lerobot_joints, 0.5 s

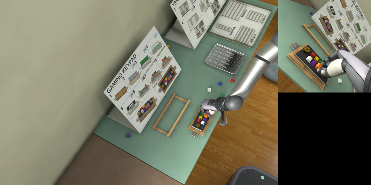R joints 121 34 43 126 51 56 -73, 457 -60 47, 0 0 -100, 100 0 0, 3, tips 13 28 105, 14 50 106, 6 37 53, -8 36 46. Torso joints 746. Base. Camera 273 583 1312, 35 -40 -85, -84 -53 -10
{"j1.pos": 120.8, "j2.pos": 33.8, "j3.pos": 43.3, "j4.pos": 126.1, "j5.pos": 50.6, "j6.pos": 55.9, "j7.pos": -72.8, "grip.pos": 4, "thumb_x.pos": 13.3, "thumb_y.pos": 27.6, "thumb_z.pos": 104.7, "index_x.pos": 13.8, "index_y.pos": 49.5, "index_z.pos": 105.6, "middle_x.pos": 5.8, "middle_y.pos": 37.4, "middle_z.pos": 52.9, "ring_x.pos": -8.3, "ring_y.pos": 36.0, "ring_z.pos": 46.4, "t1.pos": 746.3, "forward.pos": 0.0, "left.pos": 0.0, "turn_left.pos": 0.0}

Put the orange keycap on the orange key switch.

{"j1.pos": 120.1, "j2.pos": 33.5, "j3.pos": 43.0, "j4.pos": 125.9, "j5.pos": 50.0, "j6.pos": 55.7, "j7.pos": -72.3, "grip.pos": 0, "thumb_x.pos": 15.0, "thumb_y.pos": 34.3, "thumb_z.pos": 102.7, "index_x.pos": 14.8, "index_y.pos": 42.6, "index_z.pos": 103.6, "middle_x.pos": 5.8, "middle_y.pos": 37.0, "middle_z.pos": 53.1, "ring_x.pos": -8.3, "ring_y.pos": 36.1, "ring_z.pos": 46.3, "t1.pos": 745.8, "forward.pos": 0.1, "left.pos": 0.1, "turn_left.pos": 0.0}
